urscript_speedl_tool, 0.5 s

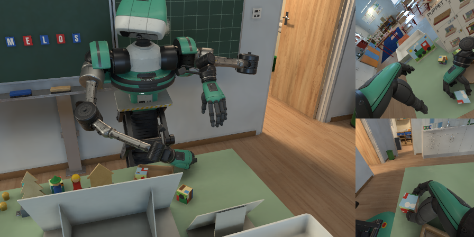R 30 741 1066, -1 76 66, 100 -1 2, 45, tips 15 16 124, 24 76 125, 6 76 125, -10 43 56, -22 42 51. L 128 523 1049, 0 100 0, -28 0 96, 96, tips 15 12 123, 21 -106 124, 4 -106 125, -13 -107 122, -28 -104 102. Camera 772, 1 45 89, 100 -1 0

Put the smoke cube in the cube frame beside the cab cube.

speedl(in_tool([0.008, 0.001, 0.006, 0.02, -0.56, 0.01]), a=5) # right
rq_move(91) # right
set_thumb([0.000, -0.012, 0.000]) # right
set_index([0.000, 0.017, 0.000]) # right
set_middle([0.000, 0.016, 0.000]) # right
set_ring([0.000, -0.006, 0.015]) # right
set_little([0.001, -0.004, 0.010]) # right
speedl(in_tool([0.000, 0.000, 0.000, 0.00, 0.00, 0.00]), a=5) # left
rq_move(0) # left
set_thumb([0.000, 0.000, 0.000]) # left
set_index([0.000, 0.000, 0.000]) # left
set_middle([0.000, 0.000, 0.000]) # left
set_ring([0.000, 0.000, 0.000]) # left
set_little([0.000, 0.000, 0.000]) # left
